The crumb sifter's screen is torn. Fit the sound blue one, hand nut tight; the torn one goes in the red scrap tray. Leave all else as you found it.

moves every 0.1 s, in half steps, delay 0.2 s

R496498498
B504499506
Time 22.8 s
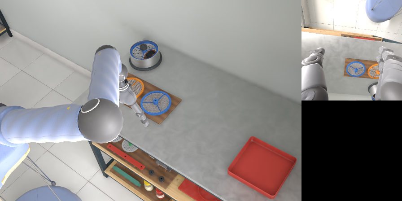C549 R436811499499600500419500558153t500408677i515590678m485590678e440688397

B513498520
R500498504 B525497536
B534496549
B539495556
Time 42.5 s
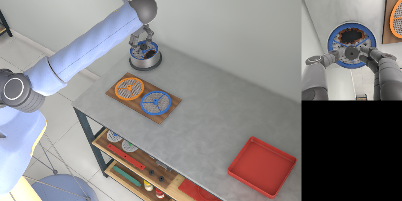C549 R447837642500600500408500460048t500464677i515534678m485534678e463708543

R497496498500594500500e510528497
R496496499502594501500
R498498499500594500500e503514502
R498498499500592500500e498502506
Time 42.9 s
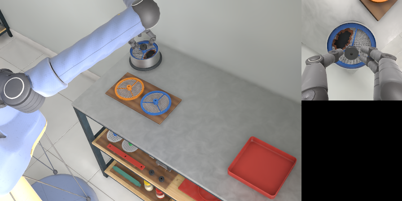C549 R447837642500600500403500523048t500464677i515534678m485534678e465713542

R496496499500592500500
R497496498500594500500e500506503
R498498499500594500500e499504504
R497496500502594501500e499504504
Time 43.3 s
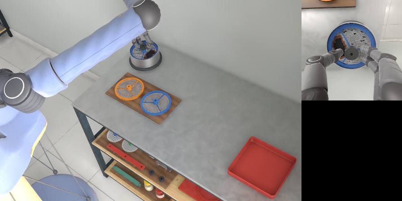C549 R447837642500600500450500587048t500464677i515534678m485534678e465713542

R497496498502594501500e500506503
R497496498500594500500e500506503
R497498498500594500500e499504504
R497498500502590501500
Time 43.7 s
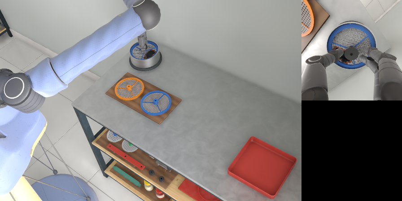C549 R447837642500600500512500599048t500464677i515534678m485534678e465713542

R498496499502558501500e500506503
R498496499500520500500
hold
hold
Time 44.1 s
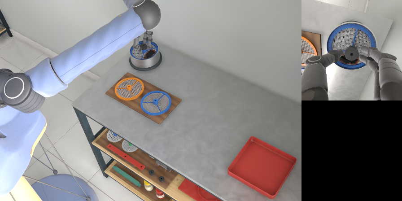C549 R447837642500600500554500584048t500464677i515534678m485534678e465712542

hold
hold
R498498496
hold
hold
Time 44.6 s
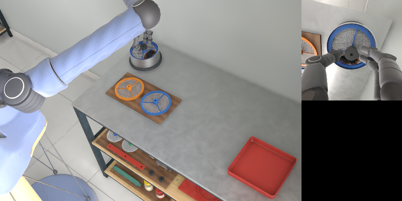C549 R447837642500600500553500585048t500464677i515534678m485534678e465712542

hold
R498496496t500508500i500495500m500493500e498498503
R498496496500498500500t500510500m500491500e495490504
R498496499500496500500t500505500i500495500m500496500
R498494499500496500500t500504500i500495500m500496500
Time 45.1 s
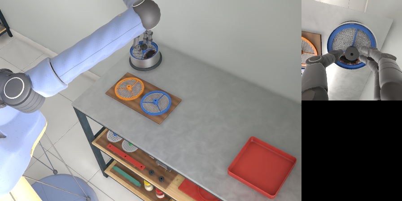C549 R447837641500600500553500585041t500468677i515532678m485531678e464711542

R498496499500494500500t500500499i500495500
R498496499500486500500t500505498i500497499
R498496499500454500500t500515495i500491497m500491497
R497496498500420500500t500523492i500485495m500485495
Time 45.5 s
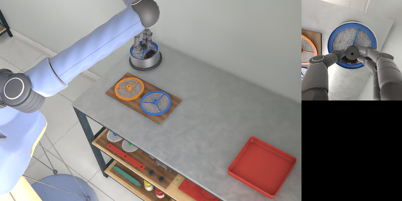C549 R447837641500600500549500587034t500470677i515528678m485526678e464710542

R496496499501408498500t500523492i500484495m500485495e490482510
R497494500501406498500
R496494499500406500500t500520493
R496494499498406499500t500519494i500485496m500486496e486482512
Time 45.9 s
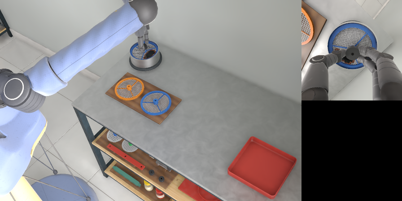C549 R447837641500600500482500598031t500473676i515527678m485525677e462704543

R496496499498404499500t500518494i500486496m500487496
R494496498500402500500t500517494i500487496
R494494498500402500500t500516494i500488496m500488496
R494496495501402498500t500516495m500489497e483478512
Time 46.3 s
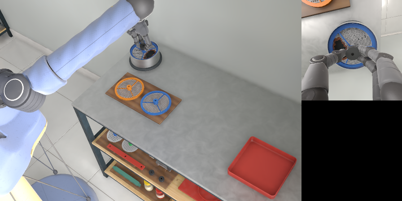C549 R447837642500600500426500568031t500473676i515527678m485525677e458698545

R494496495501400498500e483478512
R495494494500402500500i500489497e481478516
R495496494498402499500e478478519
R495496494498400499500
